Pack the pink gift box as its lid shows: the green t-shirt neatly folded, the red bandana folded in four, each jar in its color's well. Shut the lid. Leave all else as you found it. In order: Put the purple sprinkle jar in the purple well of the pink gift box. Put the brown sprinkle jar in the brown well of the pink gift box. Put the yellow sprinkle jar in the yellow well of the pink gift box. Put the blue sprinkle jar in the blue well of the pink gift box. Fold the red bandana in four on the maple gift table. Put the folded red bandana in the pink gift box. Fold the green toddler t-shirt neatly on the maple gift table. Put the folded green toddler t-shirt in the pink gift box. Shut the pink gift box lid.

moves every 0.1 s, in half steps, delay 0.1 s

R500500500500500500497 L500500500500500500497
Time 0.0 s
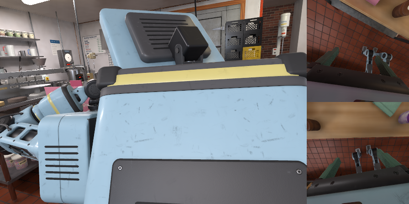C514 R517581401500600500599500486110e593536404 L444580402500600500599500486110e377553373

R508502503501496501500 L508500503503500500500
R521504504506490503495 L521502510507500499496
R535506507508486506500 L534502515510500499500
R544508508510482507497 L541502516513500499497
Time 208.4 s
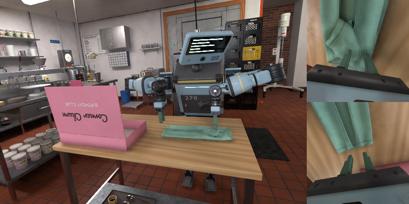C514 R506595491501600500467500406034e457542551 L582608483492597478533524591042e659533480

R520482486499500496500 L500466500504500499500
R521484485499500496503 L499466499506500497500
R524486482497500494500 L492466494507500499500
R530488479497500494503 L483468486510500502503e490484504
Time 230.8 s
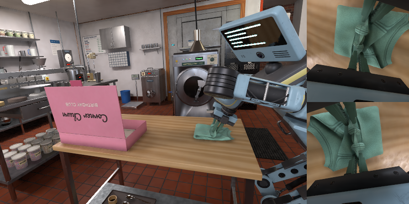C514 R581605484456590499413458526008e615543560 L574605461464590525587542474007e553526388

R489500503 L490500504 B495500500
R490500504 L489500503 B494500500
R489500506 L487500504 B493500500
R486500506 L486500506501500501500 B492500500
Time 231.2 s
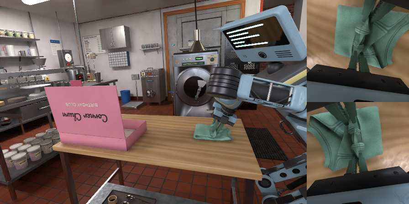C514 R581605484456590499413458526008e618544560 L574605461464590525587542474007e555527387

R483500505 L484500507 B491500500
R483500505 L483500505 B491500500
R482500507 L482500507 B490500500
R479500507 L479498507 B489499500
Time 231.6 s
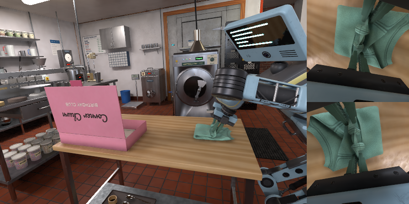C514 R581605483456590499413458525008e622544559 L574605461464590525587543474007e559527384

R477498508 L479498507 B489499500
R477498508 L477500508 B488500500
R476500510 L474500508e501498499 B487500500
R474500508 L474500508e501496499 B487500500
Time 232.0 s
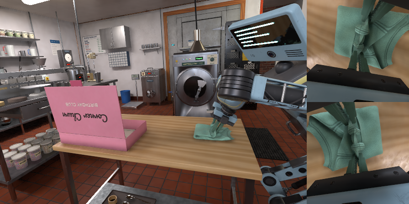C514 R581605484456590499413458525008e627544558 L574605461464590525587542475007e564528382

R476500510 L476498510 B487500500
R473500510 L473500510 B486500500
R470500510 L472500508 B485500500
R472500508e499494499 L470500510 B484500500
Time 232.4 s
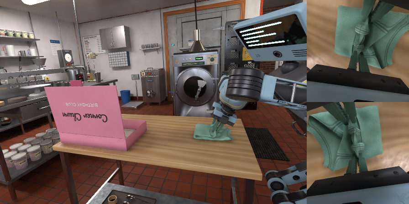C514 R581605484456590499413458526008e633545556 L574605461464590525587543475007e569528379

R472500511 L470500510 B484500500
R470498512 L470500510 B484500500
R469500511 L469500511 B484500500
R469500511 L469500511 B483500500
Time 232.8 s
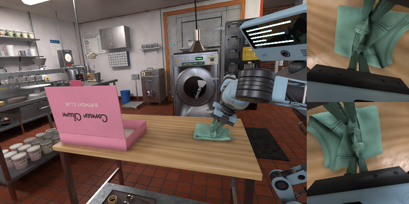C514 R581605484456590499413458526008e639544553 L574605461463590525587543475007e575529377

R469500511 L469500511e501496507 B483500500
R469498511 L469500511e500498503 B483500500
R467500512 L467498512 B483500500
R466500511 L466500511 B483500500
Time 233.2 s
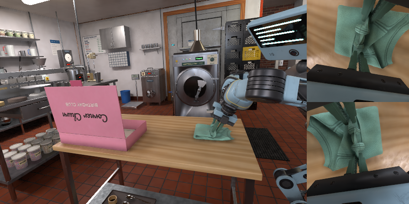C514 R581605484456590499413458526008e645545550 L574605461463590525587543474007e582530375

R466500511 L466500511500500500500 B482500500
R467500512 L467500512 B482500500
R469500511 L469498511 B483500500
R467500512 L466500511 B483500500
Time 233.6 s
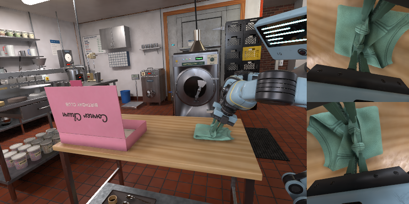C514 R581605484456590499413458525008e651545546 L574605461463590525587543474007e589531374

R466500511e494498494 L466502511 B483499500
R467498510e492496491 L469500511e498498510 B483499500
R469498511e492496489 L469498511 B483500500
R469500514e493504493 L469498511 B483500500
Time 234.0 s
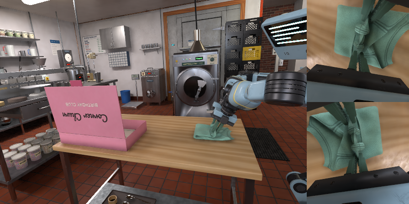C514 R581604484456590499413458525008e656545541 L574604462463590525587543474007e596531374

R469502511e493506493 L469502508 B483500500
R470500510e492506491 L469500511 B484500500
R470496510e493500490 L470496512 B484500499
R472500511e494500491 L473502510 B485500500
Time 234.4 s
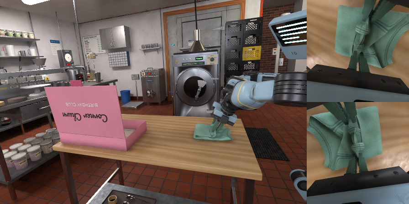C514 R581605484456590499413458525008e661546537 L574605462464590525587542474007e603534373

R472498511 L472498508 B485500500
R473502510 L472502508 B486500500
R473500510499500501500 L473500510 B486500500
R474500508 L476500510 B487500500
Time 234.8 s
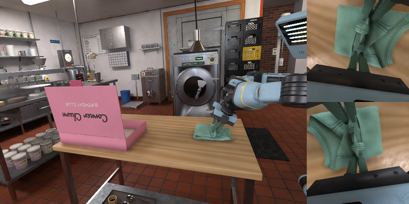C514 R581605484456590499413458526008e665547533 L574605461463590525587543474007e608535374

R477500508 L477500508 B487500500
R479500507 L479500507 B488500500
R479500507 L479500507 B489500500
R480500508 L479500507 B490500500
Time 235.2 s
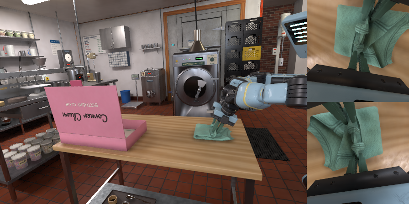C514 R581605484456590498413458526008e668548529 L574605461463590525587543474007e613537374

R480500508 L480500505 B490500500
R483500505 L483500505 B491500500
R486500506 L484500504 B491500500
R486500506 L486502506 B492500500
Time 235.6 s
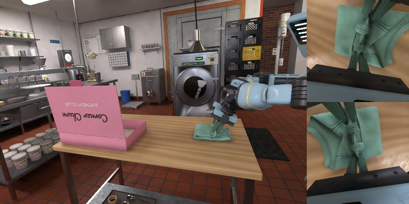C514 R581605484456590498413457526008e671549525 L574605461463590525587543474007e617539375

R487500504 L487500504 B493500500
R489500503 L489498503500500500500 B494500500
R490502504 L490500504 B495500500
R493500504 L493500504 B496500500
